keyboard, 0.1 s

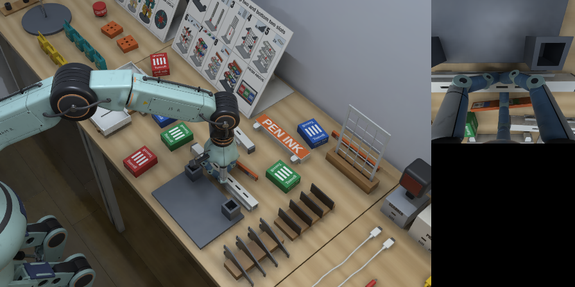R -4 1187 825, -5 100 -4, -15 3 99, 18, tips 0 -14 143, 7 -2 140, -24 16 146. Base. Camera 2062, -1 79 62, 100 1 0

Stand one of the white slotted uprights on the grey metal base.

> r1 x15
